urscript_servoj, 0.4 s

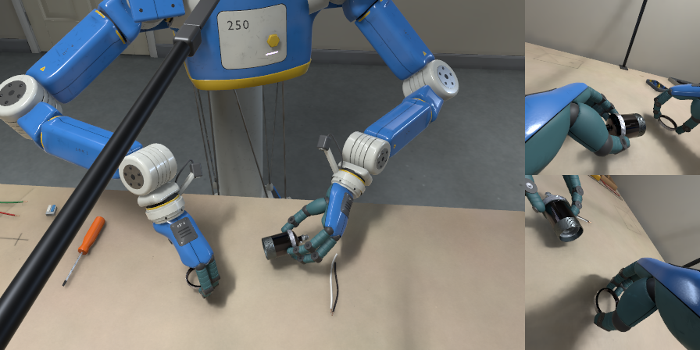R joints 35 62 -40 110 52 -60 30, 577 -223 27, -1 0 -100, 94 34 0, 43, tips 15 16 124, 22 74 126, 4 75 125. L joints 36 39 -48 105 44 -33 79, 570 -46 57, -5 -83 -55, -100 6 0, 38, tips 15 -19 124, 21 -71 125, 4 -73 125. Torso joints 646. Base. Camera 1058 -235 742, -69 19 -70, 27 96 0
servoj([0.6087, 1.0881, -0.6919, 1.9220, 0.9136, -1.0508, 0.5286]) # right
rq_move(139) # right
set_thumb([0.015, 0.016, 0.124]) # right
set_index([0.022, 0.074, 0.126]) # right
set_middle([0.004, 0.075, 0.125]) # right
servoj([0.6332, 0.6810, -0.8367, 1.8293, 0.7687, -0.5845, 1.3704]) # left
rq_move(154) # left
set_thumb([0.015, -0.019, 0.124]) # left
set_index([0.021, -0.071, 0.125]) # left
set_middle([0.004, -0.073, 0.125]) # left
set_torso([0.646])
set_base([0.000, 0.000, 0.0000])

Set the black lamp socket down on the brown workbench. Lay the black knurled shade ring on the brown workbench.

servoj([0.5891, 1.0760, -0.7017, 1.9124, 0.8823, -1.0280, 0.5302]) # right
rq_move(179) # right
set_thumb([0.016, 0.031, 0.122]) # right
set_index([0.020, 0.063, 0.124]) # right
set_middle([0.004, 0.071, 0.124]) # right
servoj([0.6244, 0.6743, -0.8434, 1.8128, 0.7648, -0.5690, 1.3602]) # left
rq_move(193) # left
set_thumb([0.018, -0.048, 0.116]) # left
set_index([0.020, -0.054, 0.121]) # left
set_middle([0.005, -0.060, 0.121]) # left
set_base([0.000, 0.000, -0.0001])
